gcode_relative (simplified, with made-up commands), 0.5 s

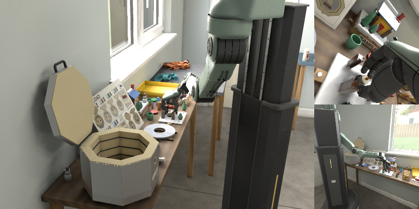R -124 -706 43, -12 -12 -98, 55 -83 3, 30, tips 19 32 149, 31 81 150, 8 80 150, -13 49 80. Base. Camera 833 891 846, -44 -81 -38, -88 47 1

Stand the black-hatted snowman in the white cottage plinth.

G91 G1 X0.7 Y0.6 Z28.5 A0.0 B0.0 C0.0 S29.7
